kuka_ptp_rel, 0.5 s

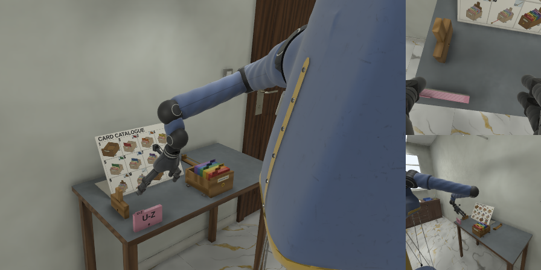R joints 34 74 -59 129 -81 -54 -93, 529 -516 166, 35 -32 -88, -61 -79 5, 147, tips 0 -86 176, 15 84 178, -15 84 178. Torso joints 891. Base. Camera 256 607 788, 8 -94 -33, -99 -10 5

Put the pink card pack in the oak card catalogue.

PTP_REL {A1 15.10, A2 -4.20, A3 -17.32, A4 -1.01, A5 -1.97, A6 0.11, A7 8.25}
GRIP(147.0)
